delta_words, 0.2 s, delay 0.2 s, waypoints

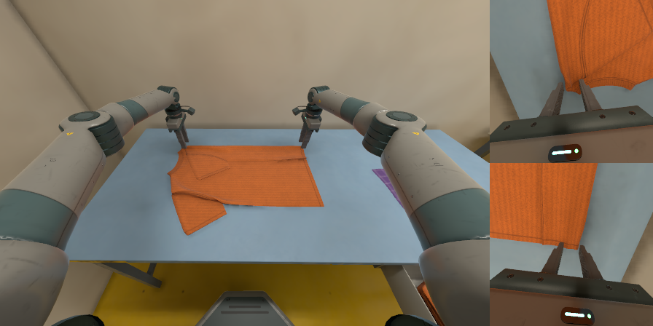R 307 542 686, 0 100 5, -1 -5 100, 40. L -317 541 684, 0 100 5, 0 5 -100, 40. Base. Head 0 45. Camera 1416, 0 71 70, 100 0 0

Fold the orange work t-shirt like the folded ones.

R up 42 near 58 tipnear 1 L right 16 up 42 near 72 tipnear 1 B500500500
